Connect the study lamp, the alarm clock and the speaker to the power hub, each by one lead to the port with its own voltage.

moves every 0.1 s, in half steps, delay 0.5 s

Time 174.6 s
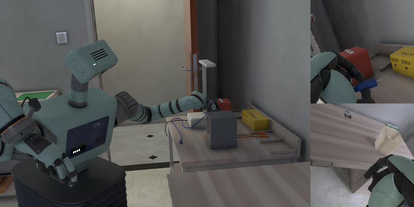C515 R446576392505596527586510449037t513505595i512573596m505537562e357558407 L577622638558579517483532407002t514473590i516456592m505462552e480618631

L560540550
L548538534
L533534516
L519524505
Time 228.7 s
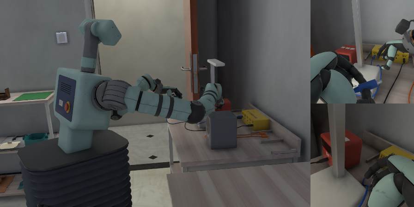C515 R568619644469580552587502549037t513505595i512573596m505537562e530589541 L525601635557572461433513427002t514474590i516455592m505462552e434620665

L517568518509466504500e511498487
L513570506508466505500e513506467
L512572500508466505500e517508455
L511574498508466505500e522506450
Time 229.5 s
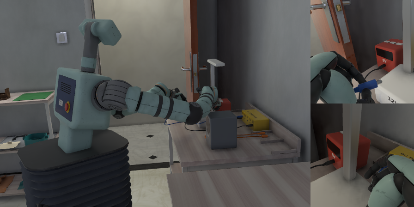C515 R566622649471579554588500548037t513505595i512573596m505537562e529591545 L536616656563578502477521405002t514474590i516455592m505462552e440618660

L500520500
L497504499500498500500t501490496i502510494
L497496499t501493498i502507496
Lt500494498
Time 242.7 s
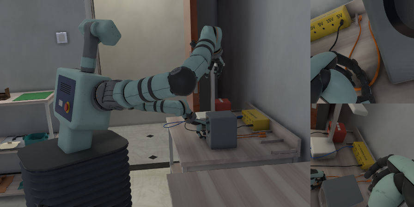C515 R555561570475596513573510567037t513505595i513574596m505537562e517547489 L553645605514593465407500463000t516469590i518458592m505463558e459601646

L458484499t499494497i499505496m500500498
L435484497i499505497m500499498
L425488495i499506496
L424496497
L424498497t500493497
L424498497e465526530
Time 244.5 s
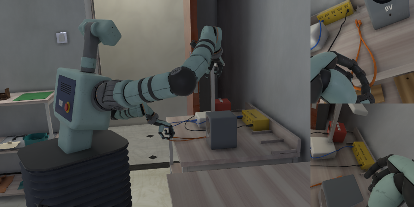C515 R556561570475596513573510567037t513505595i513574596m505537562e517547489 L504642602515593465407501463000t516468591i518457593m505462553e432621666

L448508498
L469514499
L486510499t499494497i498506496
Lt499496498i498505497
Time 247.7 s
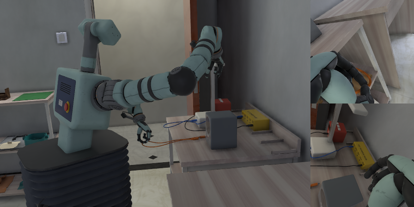C515 R556561570475596513573510567037t513505595i513574596m505537562e517547489 L475644600479593469416500555000t515468591i516457592m505462553e427599691

L496512500500536500500t500495498
L496510500500528500500t500497499
Li500504497
hold
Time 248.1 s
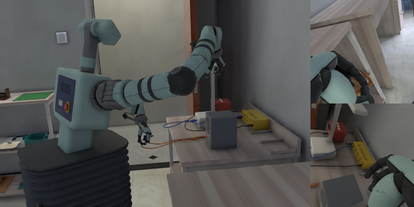C515 R556562570475596513573510567037t513505595i513574596m505537562e517547489 L474647600474593473428500570000t515468590i516457592m505463555e430596690

hold
hold
hold
Lm500500501
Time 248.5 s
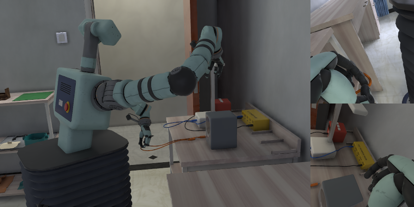C515 R556562570475596513573510567037t513505595i513574596m505537562e517547489 L474650600468593480446500584000t515468590i517457592m505463556e435594688

Lt500502500i500498499m500500502
Lt499510502i498487500m500501503
Lt499515501i498483500m500500503
Lt499512500i498483500
Lt500508500m500500504
Lt500504499
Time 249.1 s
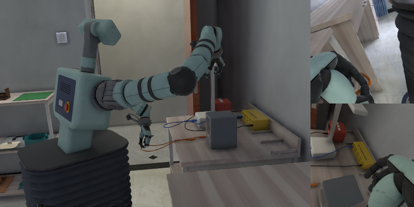C515 R556562570475596513573510567037t513505595i513574596m505537562e517547489 L474650600468593480446500584000t515468590i516457592m505463556e435594688

hold
L497492499t500501499
L497472499
L498450504500504500500
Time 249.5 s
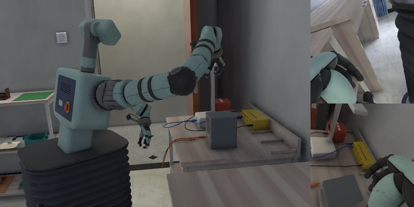C515 R556562570475596513573510567037t513505595i513574596m505537562e517547489 L474650600468593480446500584016t514480591i514442592m505463559e435594688

L500436512500512500500
L503428517500520500500
L505424520500524500500
L506424522500524500500
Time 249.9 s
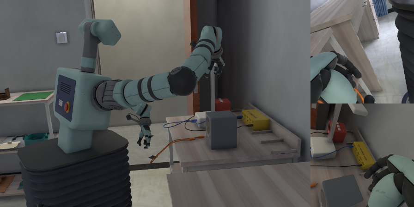C515 R556562570475596513573510567037t513505595i513574596m505537562e517547489 L474649600468593480446500584021t514484590i514437592m505463562e435594688

L504426523498524501500
L502434520498522501500
L502460511500514500500
L499484503
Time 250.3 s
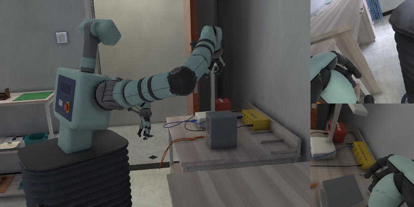C515 R556561570475596513573510567037t513505595i513574596m505537562e517547489 L474637602467593483453500588021t514484590i514437592m505463562e437585690

hold
hold
hold
hold
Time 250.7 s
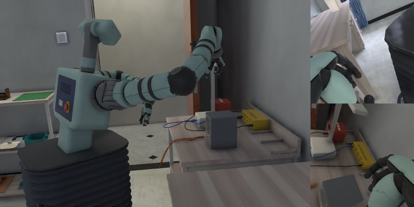C515 R556562570475596513573510567037t513505595i513574596m505537562e517547489 L475621607465593488469500595021t514484590i514437592m505463562e439576691

hold
hold
hold
hold
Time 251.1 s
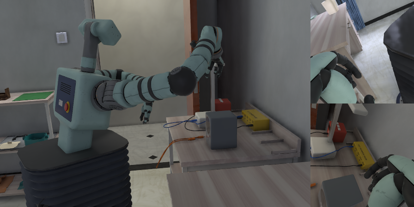C515 R556562570475596513573510567037t513505595i513574596m505537562e517547489 L476620608464593489471500596021t514484590i514437592m505463562e440575691

hold
hold
hold
hold
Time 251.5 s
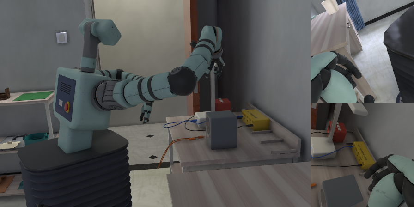C515 R556561570475596513573510567037t513505595i513574596m505537562e517547489 L476620608464593489471500596021t514484590i514437592m505463562e440575691

hold
hold
hold
B501500495
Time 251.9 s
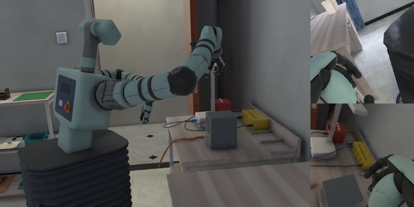C515 R556561570475596513573510567037t513505595i513574596m505537562e517547489 L476620608464593489471500596021t514484590i514437592m505463562e440575691

B503500486
B505501475
B507501464
B510500454
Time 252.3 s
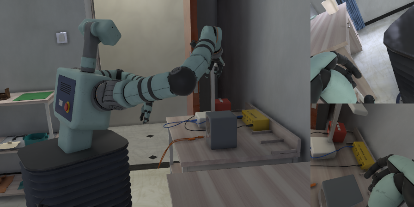C515 R556561570475596513573510567037t513505595i513574596m505537562e517547489 L476620608464593489471500596021t514484590i514437592m505463562e440575691

B512500445
B513501437
B514501431
B515501427
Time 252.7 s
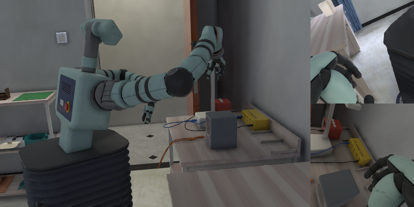C515 R557561563476596514577510563037t513505595i513574596m505537562e514547485 L479620605464593491477500597021t514484590i514437592m505463562e446575690

B515500424
B515500423
B516501423
B516501425
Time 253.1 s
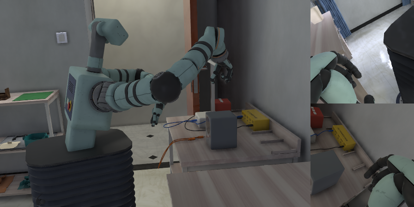C515 R558562539479596518587510548037t513505595i513574596m505537562e503547471 L489620594463593498494500600021t514484590i514437592m505463562e469575684

B514500429
B513500434
B512501441
B510501450
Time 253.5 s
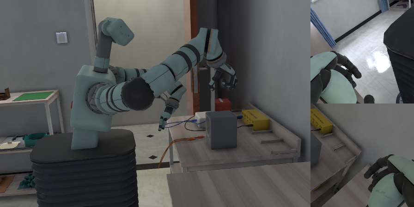C515 R552562507484596523596510527037t513505595i513574596m505537562e484547454 L498620577463593507518500598021t514484590i514437592m505463562e500575670

B508500459
B507500468
B505500479
B502500491
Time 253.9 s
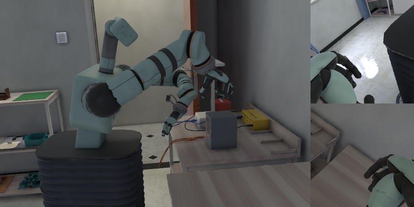C515 R541562481489596526599510506037t513505595i513574596m505537562e462547443 L503620560465593514538500592021t514484590i514437592m505463562e525575650

hold
hold
L494500506499512491500t500496500i500505500 B500500500
L493504509500526484500t500495500
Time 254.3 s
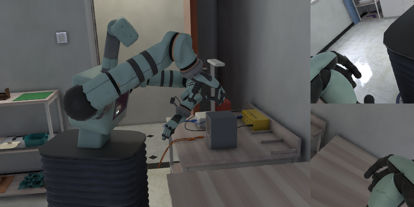C515 R533561468492596527599510495037t513505595i513574596m505537562e448547439 L504620552467593518548500588021t514484590i514437592m505463562e538575636

L493506509499530479500i500505500
L494504510499530479500i500503500
L495502512500530481500t500498500
L497502511500530481500t500501500
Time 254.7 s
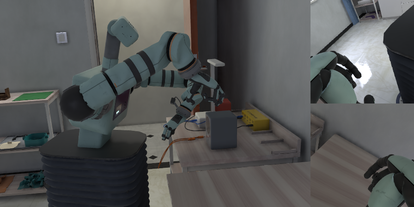C515 R532561467492596527599510493037t513505595i513574596m505537562e446547439 L504620551469593519550500586021t514484590i514437592m505463562e539575634

L498504513500530481500t501499499i501504498m500500499
L500504512500530481500t501500500i500500499m499500500
L500502512502530480500t500498500i500502500m499500500
L501500513503530482500t500499501i500498501m500500501
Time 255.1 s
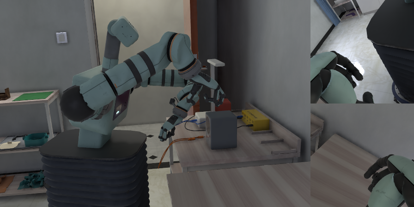C515 R532562466492596527599510493037t513505595i513574596m505537562e447547438 L503622552488596523568491573014t514479590i514443592m505463562e540573629

L503500512503530482500i500499501
L504502511503530482500
L507502512504532484500
L505502513504532484500
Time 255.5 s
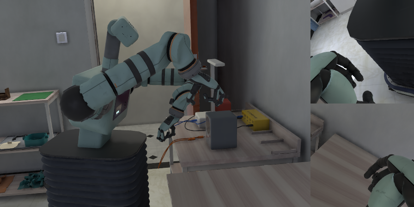C515 R532562466492596527599510493037t513505595i513574596m505537562e447547439 L504623555507597524581480555012t514478590i515445591m505463562e540570625

L506500515506530483500
L509500515507530484500
L509500515507532484500
L509500515508530486500
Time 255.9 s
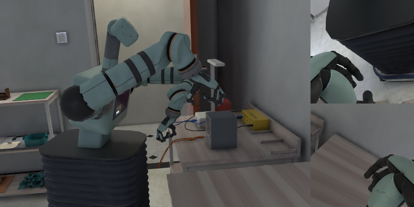C515 R532561466492596527599510493037t513505595i513574596m505537562e447547439 L506624557526594523588467535012t514478591i515444592m505463563e540567621

L510500517510530485500
L511500519511530484500
L512500521512530486500
L513500522513530487500
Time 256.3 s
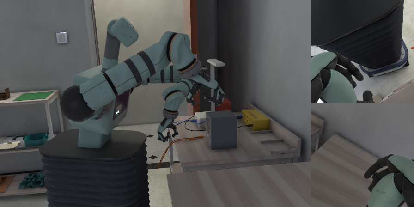C515 R532562466492596527599510493037t513505595i513574596m505537562e447547439 L509624560542589519589455511012t514478591i515444592m505463563e540564617

L514500524513530487500
L514498527516530488500
L516498530517528490500
L516500530517528490500
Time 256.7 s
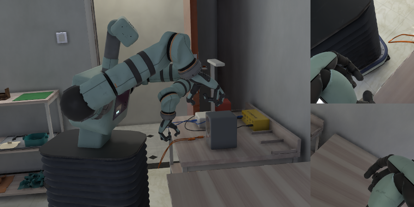C515 R532562466492596527599510493037t513505595i513574596m505537562e447547439 L512625563556582514583446487012t514478591i515444592m505463563e540561614

L517498532519528489500
L518498534522526489500
L517496536523526491500
L518494538524526493500
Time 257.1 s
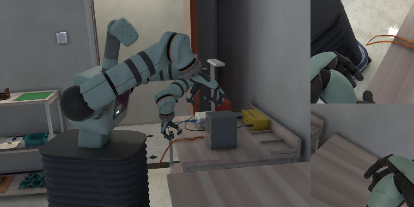C515 R532562466492596527599510493037t513505595i513574596m505537562e447547439 L515625567564576509574442465012t514478591i515444592m505463563e539558611

L520494542524524493500e500494504
L519494544526522494500e501494506
L519492544527522495500
L520490546527522495500
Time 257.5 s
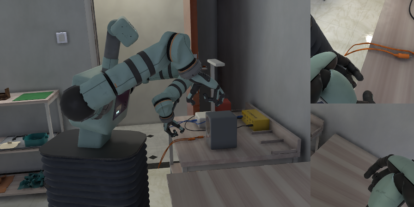C515 R532562466492596527599510493037t513505595i513574596m505537562e447547439 L520625575572569505557444440012t514478591i515444592m505463563e539555611

L522490545527520495500
L522488545530520496500
L523488547530518496500
L523490547530516496500
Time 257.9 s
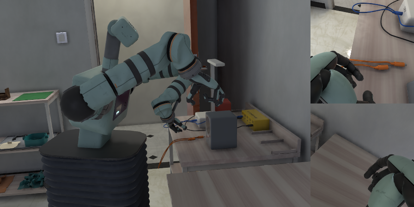C515 R532562466492596527599510493037t513505595i513574596m505537562e447547438 L525624583576565503544453423012t514478591i515444592m505463563e538552611

L525498546532516499500
L525508543531514501500e505518513
L520534534522510501500e509542511
L514556524514504504500e510560508
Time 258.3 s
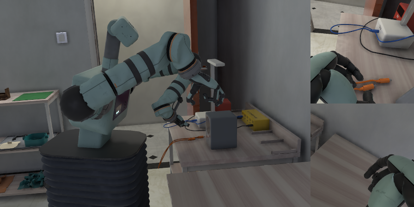C515 R532562466492596527599510493037t513505595i513574596m505537562e447547439 L530622594578562505526473407012t514478591i515444592m505463563e538549612

L507554512
L501540506501500502500
L498520504
hold
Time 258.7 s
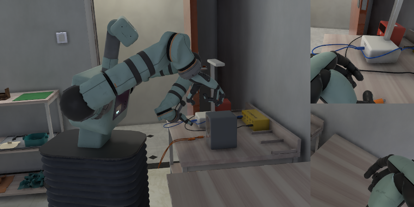C515 R532561466492596527599510493037t513505595i513574596m505537562e447547439 L536623602579560509516493402012t514478591i515444592m505463563e538548614

hold
hold
hold
hold
